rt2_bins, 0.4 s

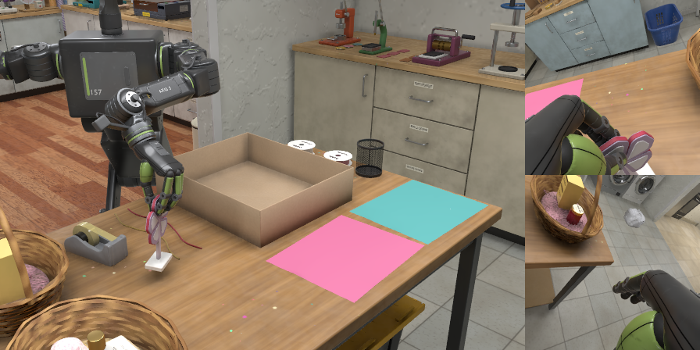R 398 -312 243, 0 0 -100, 100 0 0, 96, tips 15 -12 123, 21 106 124, 4 106 125, -13 107 122, -28 104 102. L 711 233 171, 23 -10 -97, -39 -92 1, 0, tips 16 -38 124, 22 -54 126, 4 -52 124, -13 -49 122, -27 -50 109. Camera 1760 454 699, -92 0 -40, 0 100 -1

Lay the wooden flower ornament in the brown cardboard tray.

0 128 128 128 128 128 128 0 128 128 128 128 128 128 128 128 128 128 128 128 128 128 128 96 144 187 116 146 102 255 128 128 128 128 128 128 128 128 128 128 128 128 128 128 128
